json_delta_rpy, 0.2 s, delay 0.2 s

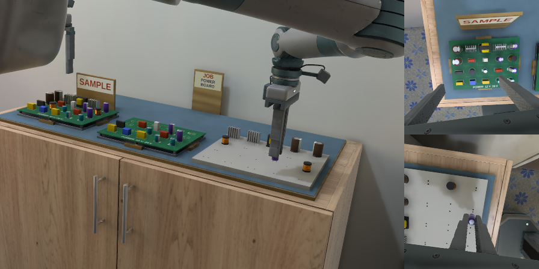R 479 -469 82, 0 0 -100, -99 10 0, 16. L 617 282 169, 0 0 -100, 0 -100 0, 128. Base. Camera -573 -622 446, 90 30 -31, 33 -94 8

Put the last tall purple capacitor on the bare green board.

{"right": {"position": {"x": 23.3, "y": 39.6, "z": 1.2}, "rotation": {"roll": 0.1, "pitch": 0.0, "yaw": 0.5}, "grip": 0.09}, "left": {"position": {"x": 0.3, "y": 0.1, "z": -0.2}}}
